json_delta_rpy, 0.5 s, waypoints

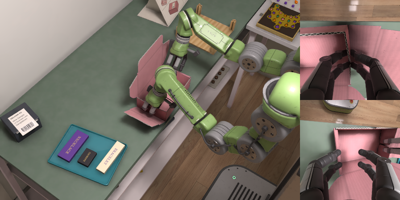R 580 -88 106, -3 31 -95, -7 95 31, 42, tips 19 -29 147, 18 29 146, -18 29 147, -18 -29 146. L 565 116 47, 22 1 -97, 1 100 1, 0, tips 19 5 146, 18 -8 146, -18 -6 145, -18 8 146. Base. Camera 58 916 1365, 33 -51 -80, -82 -57 3

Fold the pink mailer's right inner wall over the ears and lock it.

{"right": {"position": {"x": 0.7, "y": 3.3, "z": -22.0}, "rotation": {"roll": 5.6, "pitch": 0.3, "yaw": 0.1}, "thumb": {"thumb_x": 0.0, "thumb_y": -0.7, "thumb_z": 0.1}, "index": {"index_x": 0.0, "index_y": 0.7, "index_z": 0.0}, "middle": {"middle_x": 0.0, "middle_y": 1.3, "middle_z": -0.2}, "ring": {"ring_x": 0.0, "ring_y": 0.1, "ring_z": 0.2}}, "left": {"position": {"x": -0.1, "y": -0.6, "z": 0.2}, "rotation": {"roll": 0.1, "pitch": -0.2, "yaw": 0.0}, "thumb": {"thumb_x": -0.4, "thumb_y": -11.6, "thumb_z": -5.7}, "index": {"index_x": 0.0, "index_y": 16.0, "index_z": -7.8}, "middle": {"middle_x": 0.0, "middle_y": 13.5, "middle_z": -6.8}, "ring": {"ring_x": 0.0, "ring_y": -15.8, "ring_z": -7.8}}, "base": {"forward": 0.0, "left": -0.1, "turn_left": 0.0}}
